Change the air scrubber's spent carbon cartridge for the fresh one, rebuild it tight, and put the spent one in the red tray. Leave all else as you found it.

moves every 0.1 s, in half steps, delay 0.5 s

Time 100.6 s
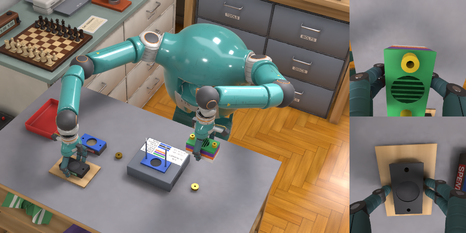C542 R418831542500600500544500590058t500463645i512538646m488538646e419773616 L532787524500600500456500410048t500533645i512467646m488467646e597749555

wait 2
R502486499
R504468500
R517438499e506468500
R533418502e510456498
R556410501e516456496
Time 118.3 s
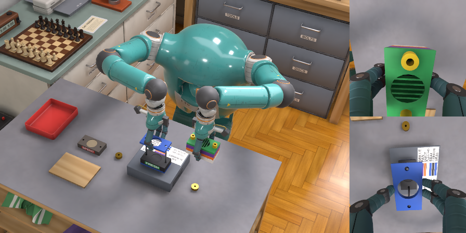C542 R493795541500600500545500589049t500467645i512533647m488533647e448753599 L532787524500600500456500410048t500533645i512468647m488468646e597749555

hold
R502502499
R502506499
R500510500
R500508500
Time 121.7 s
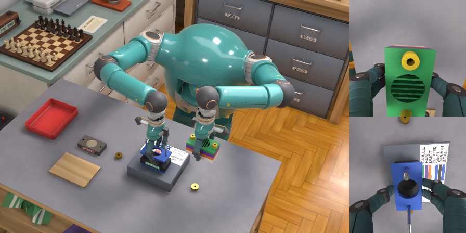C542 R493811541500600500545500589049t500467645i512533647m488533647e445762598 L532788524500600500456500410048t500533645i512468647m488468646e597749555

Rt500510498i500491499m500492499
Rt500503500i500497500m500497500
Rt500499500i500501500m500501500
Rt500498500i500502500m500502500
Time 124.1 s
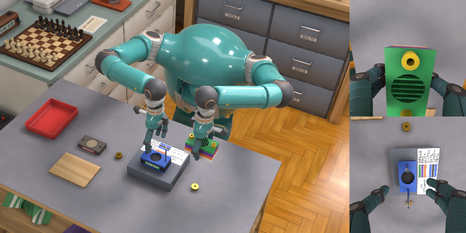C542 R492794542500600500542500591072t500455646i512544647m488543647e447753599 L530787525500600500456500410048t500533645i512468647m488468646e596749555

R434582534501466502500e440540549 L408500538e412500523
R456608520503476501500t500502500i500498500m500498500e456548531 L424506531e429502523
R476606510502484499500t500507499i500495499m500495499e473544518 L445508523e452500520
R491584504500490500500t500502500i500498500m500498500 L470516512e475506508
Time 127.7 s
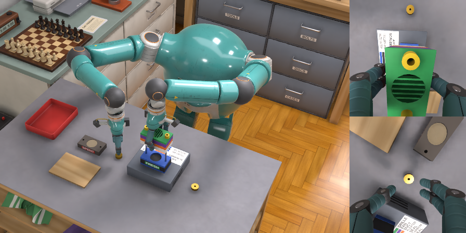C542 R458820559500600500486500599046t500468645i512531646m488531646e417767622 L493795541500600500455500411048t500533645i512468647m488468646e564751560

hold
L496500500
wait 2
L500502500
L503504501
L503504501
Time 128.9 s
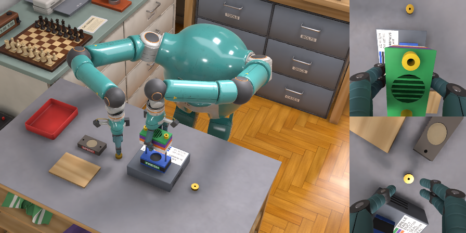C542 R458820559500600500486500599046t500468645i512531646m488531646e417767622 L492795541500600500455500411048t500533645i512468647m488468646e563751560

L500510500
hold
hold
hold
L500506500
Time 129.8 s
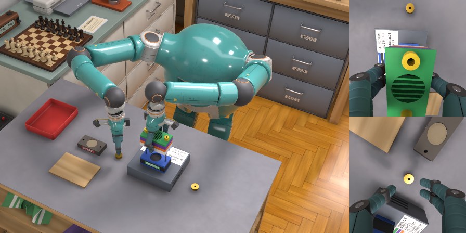C542 R458820559500600500486500599046t500468645i512531646m488531646e417767622 L493797541500600500455500411048t500533645i512468647m488468646e563752560

hold
hold
L500512500
L500522500
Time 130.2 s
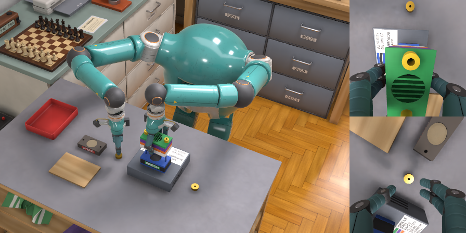C542 R458820559500600500486500599046t500468645i512531646m488531646e417767622 L492800541500600500455500411048t500533645i512468647m488468646e564754559

L500518500
hold
hold
hold
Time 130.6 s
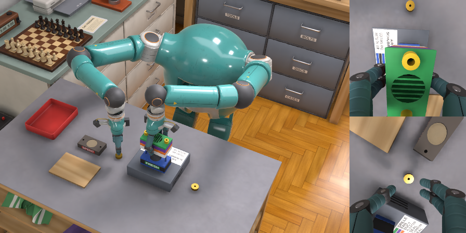C542 R458820559500600500486500599046t500468645i512531646m488531646e417767622 L493801541500600500455500411048t500533645i512468647m488468646e564754559

L500506500
L500514500
L500518500e504502498
L502516499
L500508500
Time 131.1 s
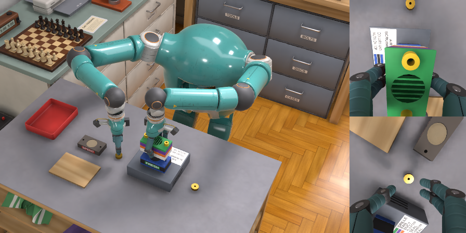C542 R458820559500600500486500599046t500468645i512531646m488531646e417767622 L493804541500600500455500411048t500533645i512468647m488468646e564756558

hold
L500500500
hold
L501500502
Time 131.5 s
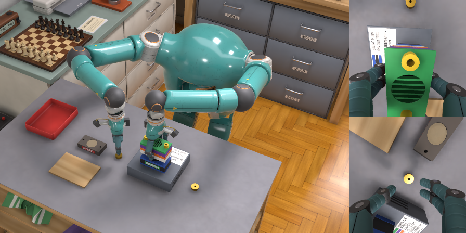C542 R458819559500600500486500599046t500468645i512531646m488531646e417767622 L493807541500600500455500411048t500533645i512468647m488468646e565756558

L501508502
L500516500
L500520500
L500518500
L500510500
hold
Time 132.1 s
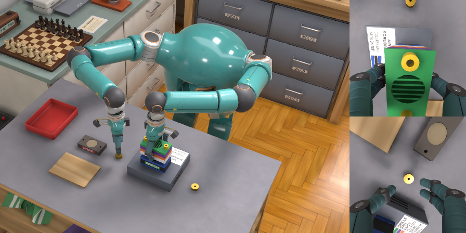C542 R458820559500600500486500599046t500468645i512531646m488531646e417767622 L493808541500600500455500411048t500533645i512468647m488468646e565757557

hold
R500514500500494500500t500501500m500499500 L500500500t500488498i500510498m500509499
R501528502500484500500t500505499i500496499m500496499 Lt500499500i500501500m500501500
R499546503500474500500t500503500i500497500m500497500 Lt500501500i500499500m500499500
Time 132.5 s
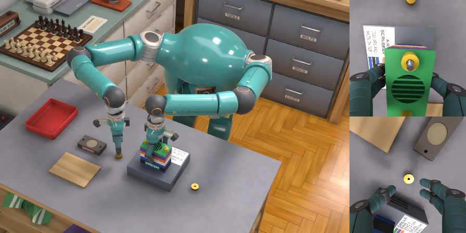C542 R458820559500600500486500599046t500468645i512531646m488531646e417767622 L493812541500600500455500411048t500533645i512468647m488468646e565759557

R499556503500468500500t500504500i500497500m500497500 L500498500t500503500i500498500m500498500
R501550502500472500500t500509498i500493499m500493499 L500486500t500503500i500497500m500497500
R500536500498480501500t500504500i500495500m500495500 L500464500t500508500i500492500m500492500
R500518500500490500500t500510501i500489501m500489501 L498434501t500509500i500491500m500491500
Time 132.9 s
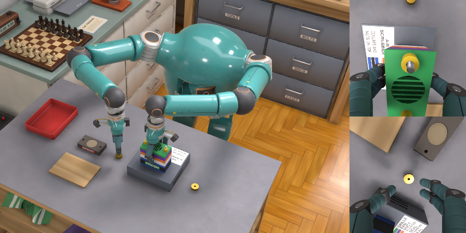C542 R458821559500600500485500599046t500468645i512531646m488531646e416767622 L493812541500600500455500411048t500533645i512468647m488468646e565759557

Rt500509501i500490501m500490501 L500412500500498500500e489454522
Rt500502500i500499500m500499500 L513414495500494500500
Rt500504498i500497498m500498498 L531436485500486500500
Rt500510495i500493497m500494497 L561464469500472500500
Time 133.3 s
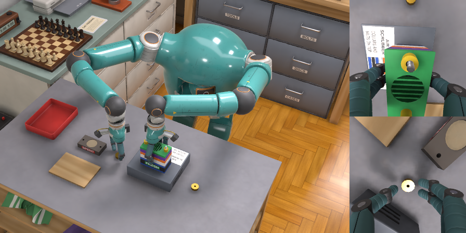C542 R458832560500600500463500593032t500476644i512525646m488525646e415773622 L493810541500600500455500411055t500537646i512465647m488464646e565757557

Rt500514494i500489496m500490496 L586488458500460500500
R500500500t500512495 L602500449500450500500e593496479
Rm500491498 L602504449500440500500e590494487
Rt500508498i500491498m500493499 L583510459500424500500e572498492
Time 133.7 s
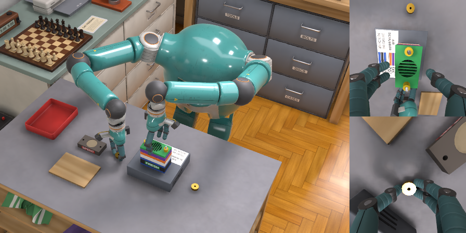C542 R458833560501600500461500592021t500481646i512519647m488519647e415774622 L493795541500600500457500410071t500545646i512457647m488457646e564750560

L558516472499410498500t500496500i500504500m500504500e549500497
L535516481499404498500t500488500i500512500m500512500e530498500
Rt500509497m500494498 L521520489500404500500t500488500i500512500m500512500e520498501
L511520495500402500500t500497500i500502500m500502500
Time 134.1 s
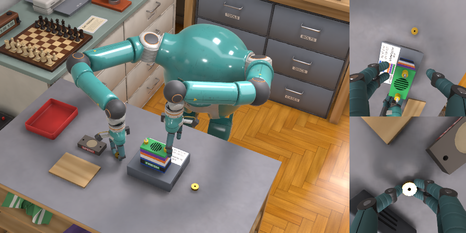C542 R458833560501600500461500592019t500483644i512519646m488518645e415773622 L513790531500600500489500401071t500545645i512457647m488456646e584748556

L506520498500402500500t500492498i500506499m500507499
L504522498498402501500t500497500i500502500m500502500
L504522498498404501500t500491499i500508499m500507500e505494502
L502522499500402500500t500499500i500502500m500501500e502492504
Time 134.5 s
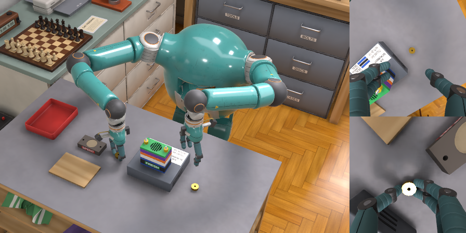C542 R458833560501600500461500592019t500482645i512519646m488517646e415774622 L524793525500600500544500410063t500541646i512460647m488460646e591748556

L501520497500402500500t500502500i500499500e501496502
L501522497500402500500t500504501e503498501
L504522498498404501500e503492503
L504520500498404501500e503492503
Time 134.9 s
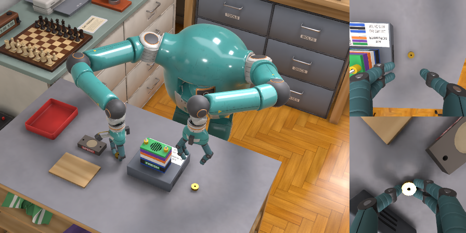C542 R458833560501600500461500592019t500482645i512519646m488517646e415774622 L526798525500600500593500462046t500531645i512468646m488469646e593748555

L502520499500402500500e501498502
L501522497500402500500e502496504
L504522498498402501500e502492504
L504520498498402501500e502492504
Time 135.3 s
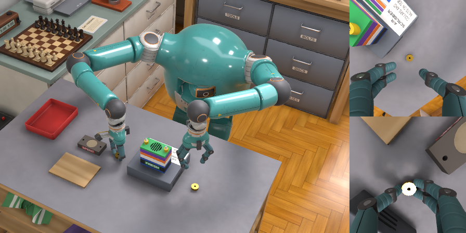C542 R458833560500600500461500592019t500482645i512519646m488517646e415773622 L526803524500600500591500541045t500532645i512469646m488470646e594746556

L504522498500402500500e499496503
L502522499500402500500e499496503
L502520499498402501500e499494503
L504520498498404501500e497492503
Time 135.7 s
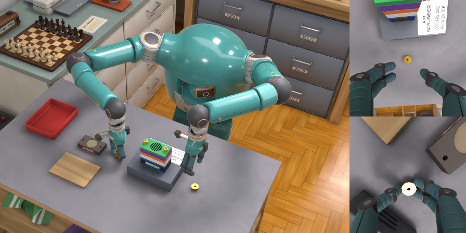C542 R458833560500600500461500592019t500482645i512519646m488517646e415773622 L527808524500600500541500591046t500532646i512469646m488470646e594745557

L504522498498402501500e495492504
L502522499500402500500e495492504
L501520497500404500500e491492504
L501518497498418501500
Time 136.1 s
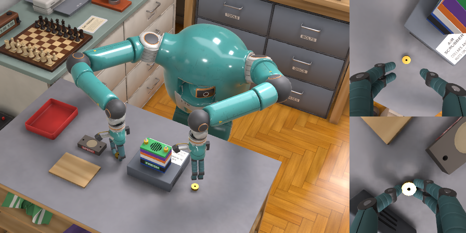C542 R458833560500600500461500592019t500482645i512519646m488517646e415773622 L527812524500600500471500596046t500532646i512469646m488470646e593744557

L502516499498436501500
Rt500510496 L502506499500462500500
Ri500492497
hold
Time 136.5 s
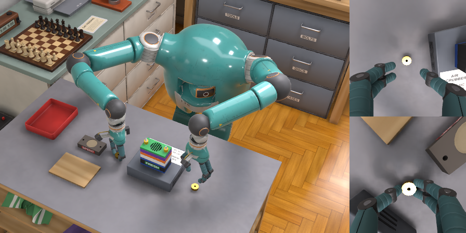C542 R458833560500600500461500592019t500482645i512519646m488517646e415773622 L528817523500600500415500552046t500532646i512469646m488470646e592742558

hold
R502486499 L500514500500492500500t500499499
R504468498 L500528500500482500500t500494499i500504500m500503500
R507438497e508470494 L502546499500472500500t500497500i500503500
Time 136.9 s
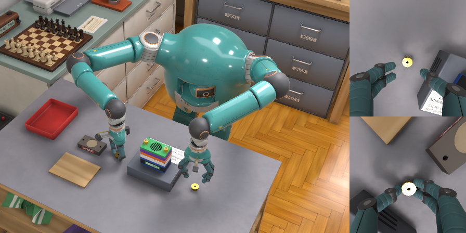C542 R458833560500600500461500592019t500482645i512519646m488517646e415773622 L528819523500600500401500515046t500532646i512469646m488470646e591742558

R511414495e511460491 L502556499498466501500t500497500
R513394495e518452491 L500550500498470501500t500491498i500508499m500508499
R515388494i500491497e523452486 L499534498500478500500t500498500i500501500m500501500
R518386492t500511495i500490496m500492497e526452485 L500520500500488500500t500494499i500505499m500504499
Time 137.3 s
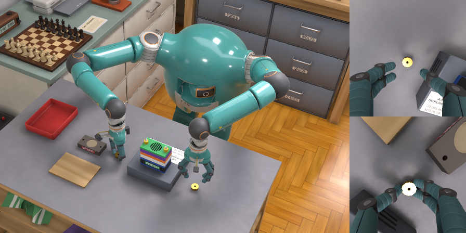C542 R458831560501600500461500592019t500482645i512519646m488517646e416772622 L528821523500600500401500511045t500532645i512469646m488470646e591743558

R523392488t500513495i500488496m500491497e535450479 Lt500496502i500505501m500505501
R543408478500502500500e546458466 Lt500490501i500511501m500510501
R564434467500504500500t500513495e560470451 Lt500495501i500510501m500510501
R580462458500506500500e570474445 Lt500495500i500505500m500505500
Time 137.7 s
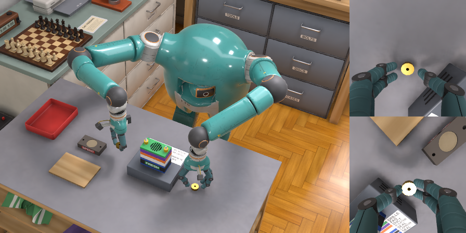C542 R460812559500600500461500592019t500482645i512519646m488517646e419763620 L528831523500600500401500489033t500524644i512474646m488475646e589746556

R586486456501506502500 Lt500495498i500503498m500502499
R568502465498506501500 Lt500488495i500507496m500505497
R545512477 Lt500483492i500512495m500511495
R521518487
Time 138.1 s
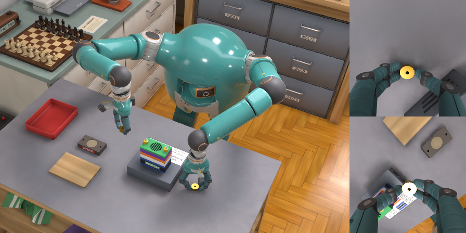C542 R465793556500600500462500592018t500483645i512519646m488517646e425755615 L528833523500600500401500486023t500520646i512479647m488480647e589746556

R507520495 Li500513496m500512496
R500514500 Lt500485494
hold
R500500500
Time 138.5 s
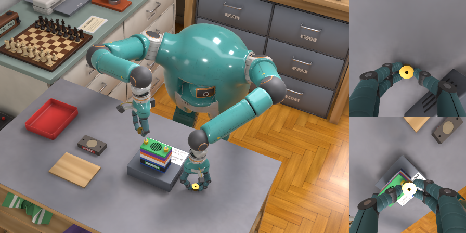C542 R483788547500600500466500594018t500483644i512519646m488517646e441752604 L529833523500600500401500486018t500517645i512482647m488482646e589746556

hold
hold
R502500499
R503502501
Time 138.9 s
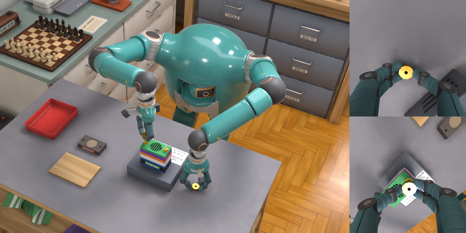C542 R485792546500600500466500594018t500483644i512519646m488517646e441754603 L528833523500600500401500486017t500516645i512482647m488483646e589746556

R503504501
R500508500
R500510500
R500510500
R500508500
R500508500
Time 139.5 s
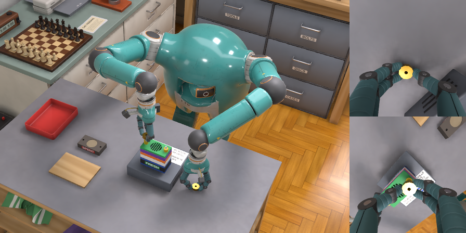C542 R485792546500600499466501594018t500483644i512519646m488517646e441754603 L528833523500600500401500486017t500516645i512482647m488483646e589746556

R500510500
R500510500
R500500500
hold
